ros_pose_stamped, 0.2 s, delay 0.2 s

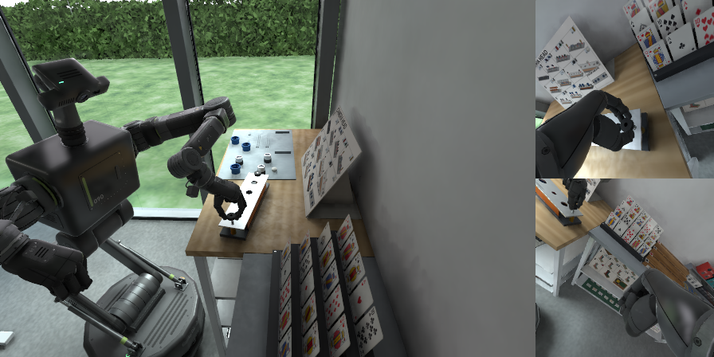R 344 -308 166, 0 0 -100, 94 33 0, 0, tips 21 44 80, 17 48 125, 6 43 74, -10 40 66, -22 39 59. L 501 67 90, -1 1 -100, -86 -51 0, 20, tips 15 -29 124, 24 -63 125, 6 -64 125, -10 -43 56, -22 -41 51. Base. Camera 837 -506 654, -29 78 -55, 94 33 -3
right_pose: {position: {x: 0.3439, y: -0.3080, z: 0.1662}, orientation: {x: -0.580, y: -0.815, z: 0.000, w: 0.003}}
right_gripper: {position: 0.0000}
right_thumb: {thumb_x: 0.0212, thumb_y: 0.0440, thumb_z: 0.0803}
right_index: {index_x: 0.0172, index_y: 0.0479, index_z: 0.1245}
right_middle: {middle_x: 0.0061, middle_y: 0.0432, middle_z: 0.0743}
right_ring: {ring_x: -0.0101, ring_y: 0.0400, ring_z: 0.0659}
right_little: {little_x: -0.0221, little_y: 0.0390, little_z: 0.0594}
left_pose: {position: {x: 0.5006, y: 0.0666, z: 0.0900}, orientation: {x: -0.868, y: 0.496, z: 0.004, w: 0.002}}
left_gripper: {position: 0.0195}
left_thumb: {thumb_x: 0.0149, thumb_y: -0.0289, thumb_z: 0.1241}
left_index: {index_x: 0.0241, index_y: -0.0628, index_z: 0.1249}
left_middle: {middle_x: 0.0064, middle_y: -0.0641, middle_z: 0.1250}
left_ring: {ring_x: -0.0097, ring_y: -0.0426, ring_z: 0.0557}
left_little: {little_x: -0.0218, little_y: -0.0414, little_z: 0.0509}
base: {forward: 0.0000, left: 0.0000, turn_left: 0.000}

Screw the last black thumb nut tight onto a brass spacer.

right_pose: {position: {x: 0.3439, y: -0.3078, z: 0.1662}, orientation: {x: -0.580, y: -0.815, z: 0.000, w: 0.003}}
right_thumb: {thumb_x: 0.0210, thumb_y: 0.0443, thumb_z: 0.0802}
right_index: {index_x: 0.0170, index_y: 0.0479, index_z: 0.1249}
right_middle: {middle_x: 0.0060, middle_y: 0.0430, middle_z: 0.0745}
right_ring: {ring_x: -0.0100, ring_y: 0.0399, ring_z: 0.0663}
right_little: {little_x: -0.0222, little_y: 0.0386, little_z: 0.0594}
left_pose: {position: {x: 0.5014, y: 0.0659, z: 0.0823}, orientation: {x: -0.868, y: 0.496, z: 0.003, w: -0.002}}
left_gripper: {position: 0.0046}
left_thumb: {thumb_x: 0.0173, thumb_y: -0.0492, thumb_z: 0.1179}
left_index: {index_x: 0.0220, index_y: -0.0542, index_z: 0.1221}
left_middle: {middle_x: 0.0060, middle_y: -0.0535, middle_z: 0.1205}
left_ring: {ring_x: -0.0106, ring_y: -0.0422, ring_z: 0.0559}
left_little: {little_x: -0.0211, little_y: -0.0406, little_z: 0.0517}
